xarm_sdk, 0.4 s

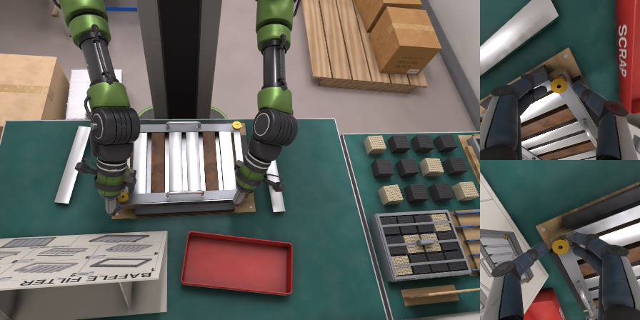R 476 -150 57, 0 0 -100, -96 29 0, 38, tips 0 -28 145, 12 27 146, -12 27 146. L 474 158 57, 0 0 -100, 82 -57 0, 39, tips 0 28 145, 12 -28 146, -12 -27 146. Base. Camera 787 3 877, -44 16 -88, 9 99 14
right.set_servo_cartesian([476.3, -150.0, 57.1, 179.8, 0.1, -106.9])
right.set_gripper_position(258)
right.move_thumb(0.0, -28.3, 145.0)
right.move_index(11.5, 27.1, 146.4)
right.move_middle(-11.5, 27.1, 146.3)
left.set_servo_cartesian([473.8, 158.5, 57.0, -179.8, -0.1, 55.3])
left.set_gripper_position(261)
left.move_thumb(0.0, 28.3, 145.5)
left.move_index(11.5, -27.5, 146.4)
left.move_middle(-11.5, -27.4, 146.2)
base.move(0.0, 0.0, 0.0)

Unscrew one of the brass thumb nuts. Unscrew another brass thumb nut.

right.set_servo_cartesian([476.3, -150.8, 60.8, 179.8, -0.2, -158.7])
right.move_thumb(0.0, -28.0, 145.0)
right.move_index(11.5, 26.8, 146.3)
right.move_middle(-11.5, 26.9, 146.3)
left.set_servo_cartesian([473.7, 157.9, 60.5, -179.8, 0.1, 3.3])
left.set_gripper_position(259)
left.move_thumb(0.0, 27.5, 145.7)
left.move_index(11.5, -27.6, 146.3)
left.move_middle(-11.5, -28.0, 146.5)
base.move(0.1, 0.0, 0.0)
